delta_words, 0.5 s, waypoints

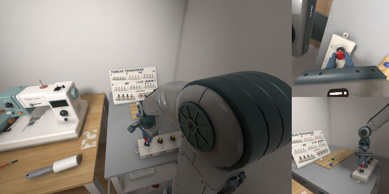R 7 533 366, 0 100 0, -65 0 76, 27. Base. Camera 633, 0 57 82, 100 0 0

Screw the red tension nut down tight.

R up 1 away 1 cw 65 close 27 B500500500
